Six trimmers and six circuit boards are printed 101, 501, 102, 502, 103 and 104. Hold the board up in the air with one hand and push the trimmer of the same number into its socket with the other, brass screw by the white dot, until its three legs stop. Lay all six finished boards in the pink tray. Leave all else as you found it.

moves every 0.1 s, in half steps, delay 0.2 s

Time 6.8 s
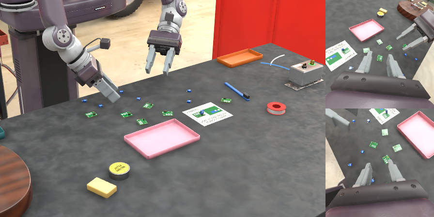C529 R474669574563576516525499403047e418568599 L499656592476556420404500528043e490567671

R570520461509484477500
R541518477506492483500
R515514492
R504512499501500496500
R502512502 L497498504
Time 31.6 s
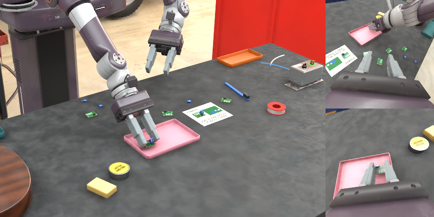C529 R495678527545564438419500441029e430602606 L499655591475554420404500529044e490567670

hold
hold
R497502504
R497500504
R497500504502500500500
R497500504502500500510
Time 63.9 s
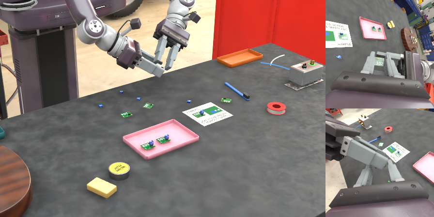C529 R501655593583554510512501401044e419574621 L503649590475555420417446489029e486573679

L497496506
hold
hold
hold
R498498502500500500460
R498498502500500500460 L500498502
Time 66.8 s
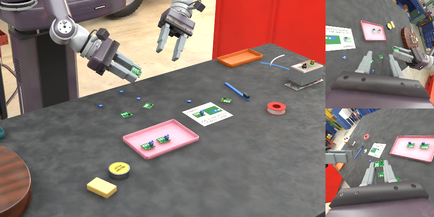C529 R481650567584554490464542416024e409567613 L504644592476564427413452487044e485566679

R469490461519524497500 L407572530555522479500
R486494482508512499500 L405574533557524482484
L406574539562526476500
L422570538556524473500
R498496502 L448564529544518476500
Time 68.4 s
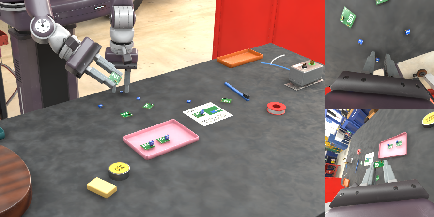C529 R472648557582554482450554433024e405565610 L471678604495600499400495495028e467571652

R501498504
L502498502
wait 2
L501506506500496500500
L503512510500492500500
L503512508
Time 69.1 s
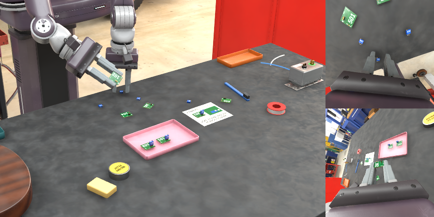C529 R473648557582554482450554433024e406565610 L471678604495600499400495493028e467571652

L501510504
hold
hold
hold
L500502502
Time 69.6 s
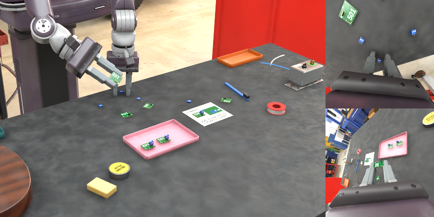C529 R473648557582554482450554433024e406565610 L472681605495600499401495491028e467572652

hold
hold
L502502502
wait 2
L500498502
L500496502
hold
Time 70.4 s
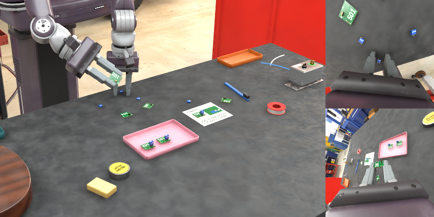C529 R473648557582554482450554433024e406565610 L472681605495600499401495491028e467573652

hold
R499496504 L499498504500500500472
hold
hold
hold
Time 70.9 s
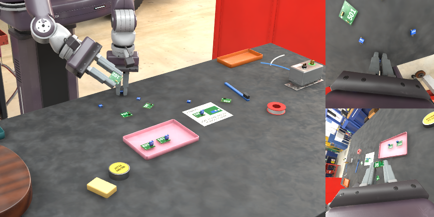C529 R473648557582554482450554433024e406565610 L472680605495600499401495491009e467572652

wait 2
L502484502498500502500
R501498504 L508466497495498503500
R506500513500498500500 L528444484484492516500
R515502526498492500500 L551424469470486528500
R533506553498484500500 L575420456457478534500
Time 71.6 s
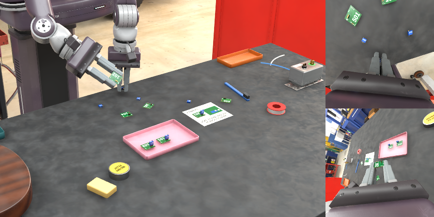C529 R473648558582554483450554433024e406565610 L474673603490599493401489489009e470567655

R548512575500478500500 L591424444444474537500
R554514590500480500500 L600424437433474531500
R553516598502482502500 L600424437428474524500
R551516602502478502500 L581434453435478517500
R551516598502476500500 L559452470448482513500
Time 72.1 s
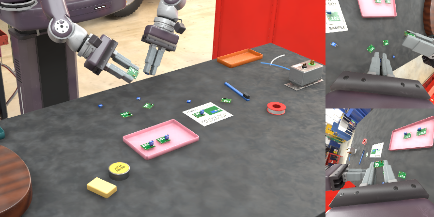C529 R486652578584555496461554425024e413566616 L499652587469574441413452485009e488566668

R555514572500478498500 L530478488465488507500
R555508542500482498500 L508498503479494503500
R538502515 L497502504490498503500
R520498503500498498500
R508498499
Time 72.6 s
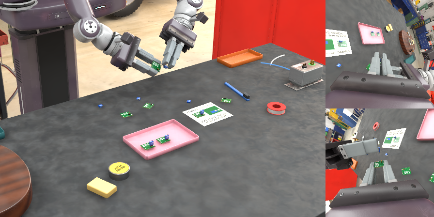C529 R500655593583555511475554420024e421570619 L507647584472551419418443492009e491572673

hold
hold
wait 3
R496498499 L496498501
hold
hold
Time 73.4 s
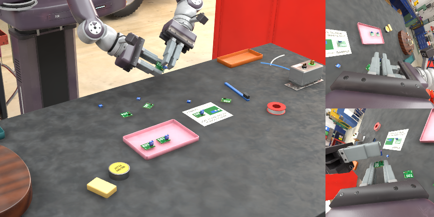C529 R501655593583554511475554420024e422570618 L507647584471551419418443493009e491572673

R498498500
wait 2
L499502508
L496504514502500500500
L494502511
L495500505
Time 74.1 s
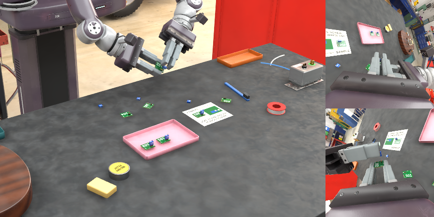C529 R501655593583554511475554420024e422570618 L506647585471552419418443492009e491572673

L498502502
L500504502
L499500504
L495498505
L495500505
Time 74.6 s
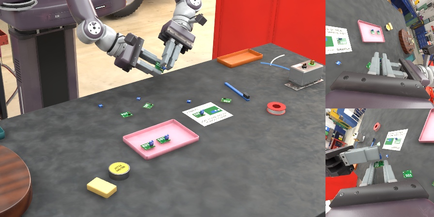C529 R501655593583554511475554420024e422570618 L506648586471552420418443492009e491572673

L497502508500500498500
L494510511503496496500
L490516515505496497500
L488514512502504502500
L490512511497510508500
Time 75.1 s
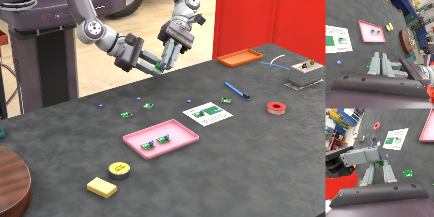C529 R501656593583555512475555420024e422571618 L505649587474552419418444490009e489572674

L495510509499506504500
L495508509504500499500
L493506509506498497500
hold
hold
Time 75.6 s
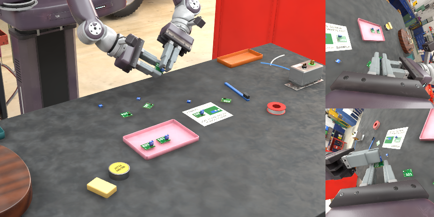C529 R501656594583555512475555420024e422571618 L505650587472551419418443493009e490573674

hold
L500498502
L503490496
L503492496
L500496500
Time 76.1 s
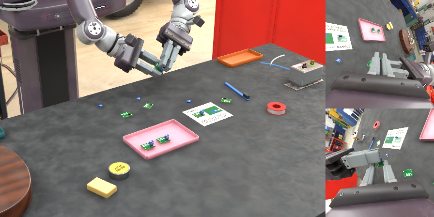C529 R501656593583554511475555420024e422570618 L505650587472552419418443492009e490572674

hold
hold
hold
L500498502500500500535
L497500504
hold
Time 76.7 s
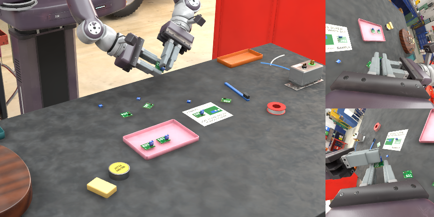C529 R501655593583554511475554420024e422570618 L505649586472552420418443492021e491572674

hold
hold
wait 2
R500498502480488497500 L495496505
R500498502458474494500 L493494509500498498500
R498496502445464492500 L490494513
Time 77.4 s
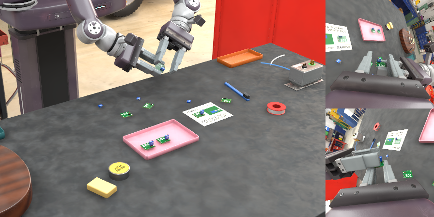C529 R501655593583554511479549416024e422571618 L505649587472553420418443492044e490572674

R497498504439460492500 L490496513500498498500
R498498502447466493500 L493498509
R498498502460476495500 L495502505502500498500
R500498502480486497500 L497500504
R500498502494496499500 L498498502500500500460
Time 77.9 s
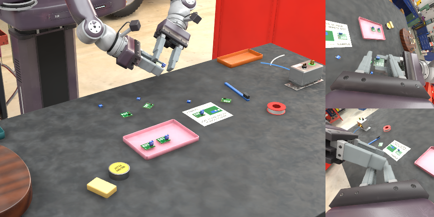C529 R501655593583554510512501401024e420573620 L503649589474554420417445490044e488570676

L498498502500500500460
Re495512503 L498498502500500500467e493516509
hold
R498496502500500500520
hold
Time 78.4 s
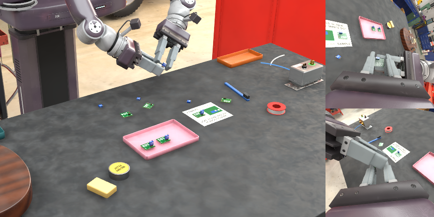C529 R501655593583554511512500401024e419573621 L503649589474554420417445490029e487572677

hold
hold
L500498502
L504490503
L510482503
L514476504
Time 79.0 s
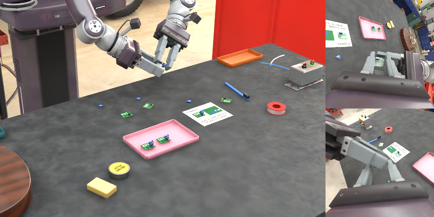C529 R501655593583554511512501401044e419573621 L503648589474554420417445490029e487571677

R498498500 L516472504
R489496488500502500500 L514474504
R477494475500508500500 L510480501500500498500
R457488446500516500500 L506494489507498491500
R435480418498522500500e462490485 L502510472515494480500
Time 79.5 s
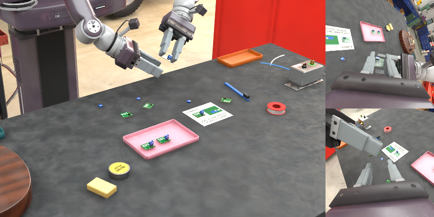C529 R499655590584554508509501400044e418573620 L508642590474554420417445489029e488568678

R421478400500526500500e454490484 L504530440526484459500
R416478395500530500500e459488478 L508544412533474440500e477496462
R425480403500528500500 L515546391519458434500
R438484421500522500500 L518540381501448437500
R461488448500514500500 L515538395492454454500e454572395
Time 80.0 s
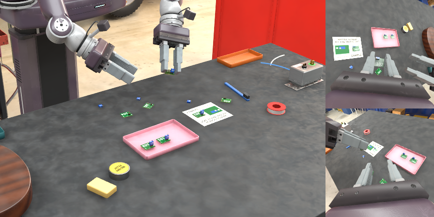C529 R478649565583554488485501401044e407569615 L510652571515572433408485464029e480569662

R479492475500508500500 L512538413490464472500e464602426
R493494493498504502500 L510540429491478489500
L508540441494490499500
R499498504 L507550452497498504500
R500498502 L503552464499502504500
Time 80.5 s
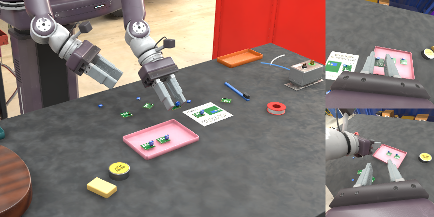C529 R472648557582554482478500402044e404568613 L514665546548563439421501439029e473591640

L500542482500502502500
L499526496
L498512502
hold
hold
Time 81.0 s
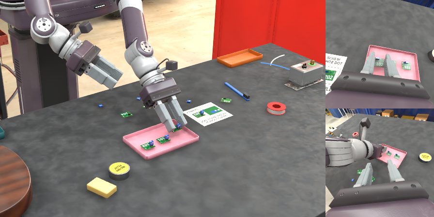C529 R472648557582554482478500402044e404568613 L514673541546564439420500440029e473608639

hold
hold
L501496504
R501498506 L503496506
hold
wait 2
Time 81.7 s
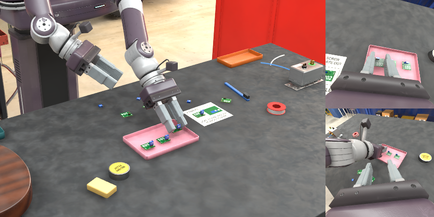C529 R472648557582554482478500402044e404568613 L514673542546564439420500440029e474608639

L501504504
L501510504500502500500
L504510503
L504510503500502500500e504518501
L502508502e504514503
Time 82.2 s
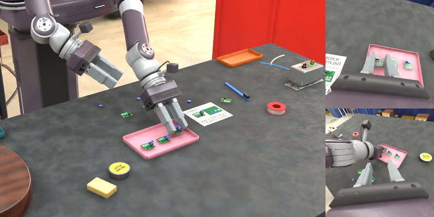C529 R473648557582554482478500402044e404568613 L515676541546564438419501441029e474611639

L499508504
hold
hold
hold
L499500506
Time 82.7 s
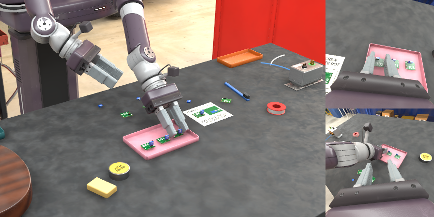C529 R472648557582554482478500402044e404569614 L515677541545564438419500441029e474613640

L499498506
hold
L499498506500500500510
L499498504500500500507
hold
